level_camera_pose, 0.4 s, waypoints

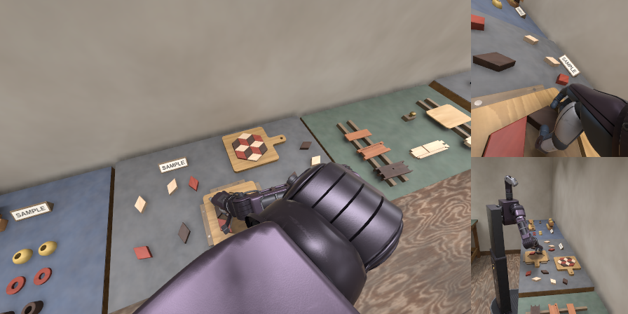R -65 677 187, -6 100 -6, -76 0 65, 21, tips 14 16 91, 14 61 92, 5 37 53, -9 35 47, -18 35 43. Base. Head -40 57. Camera 703, 0 84 54, 100 0 0
R484669297494600494424500565021t500500500i500500500m500500500r500500500l500500500 B500500500 E500500

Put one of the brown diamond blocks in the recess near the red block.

R483667297494600494424500565025t500497500i500503500
